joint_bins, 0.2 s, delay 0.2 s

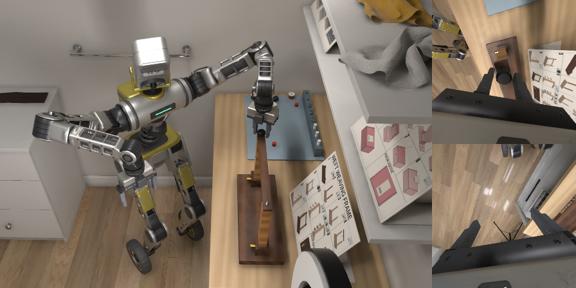R joints -24 129 35 113 -55 81 -140, 376 -275 289, 0 0 -100, 0 100 0, 110. L joints 137 48 -120 99 -61 93 157, 424 251 324, 1 1 -100, 91 41 2, 41. Torso joints 403. Base. Camera 1310 -662 1437, -58 45 -68, 61 79 0

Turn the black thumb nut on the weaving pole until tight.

128 128 128 128 128 128 128 255 118 131 142 127 123 134 48 2 128 128 128 128
